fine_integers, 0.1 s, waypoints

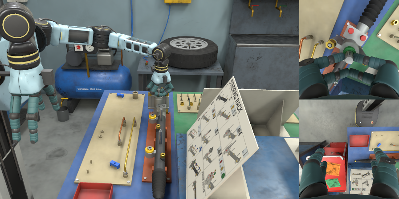R 306 -363 411, 0 0 -100, 0 100 0, 112, tips 19 -66 131, 19 66 131, -19 66 131, -19 -66 131. L 572 291 135, -1 1 -100, 88 47 0, 12, tips 19 13 106, 19 -16 109, -19 -6 105, -19 6 105. Base. Camera 594 -893 757, -5 88 -47, 100 6 0
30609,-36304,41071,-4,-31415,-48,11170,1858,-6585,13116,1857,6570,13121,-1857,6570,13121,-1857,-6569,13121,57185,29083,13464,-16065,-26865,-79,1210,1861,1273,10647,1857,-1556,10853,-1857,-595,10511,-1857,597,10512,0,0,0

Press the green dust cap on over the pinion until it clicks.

30805,-36133,41114,-1,-31409,-17,11170,1858,-6583,13116,1857,6567,13122,-1857,6567,13123,-1857,-6567,13123,57375,29189,13815,-15984,-27018,-21,64,1861,583,10352,1857,-106,9948,-1857,-170,10209,-1857,172,10210,15,-41,-4
